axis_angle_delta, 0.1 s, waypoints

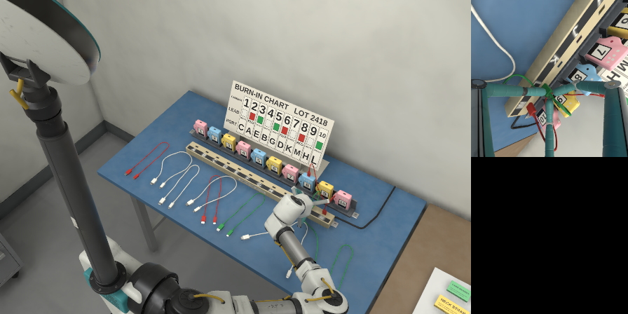R 754 -182 822, 69 2 -72, 72 11 69, 16, tips 0 -14 168, 12 7 167, -12 7 168. Base. Camera -230 -603 2300, 51 41 -75, 58 -81 -4

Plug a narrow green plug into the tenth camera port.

position: -5.8 -0.5 5.0; rotation: -0.27 0.90 0.34 6.1; gripper: 1.8; thumb: 0.0 0.0 0.0; index: 0.1 0.0 0.0; middle: -0.1 0.0 0.0
base: -0.1 0.0 0.0
